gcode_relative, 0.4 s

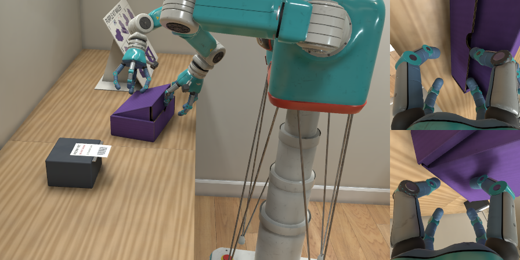R 547 -55 896, 2 59 -81, -13 80 58, 62, tips 0 -37 123, 37 0 123, 0 38 123, -37 0 123. L 392 -28 866, 45 -6 -89, 71 63 32, 62, tips 0 38 123, 38 0 123, 0 -38 123, -37 0 123. Base. Camera 210 1267 1433, 8 -89 -45, -99 -12 6

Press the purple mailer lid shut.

T1 G91 G1 X-0.9 Y1.7 Z-2.6 A-5.4 B-0.4 C1.6 S61.5
T2 G91 G1 X-3.7 Y0.7 Z-1.3 A-0.1 B-1.2 C-0.2 S62.5
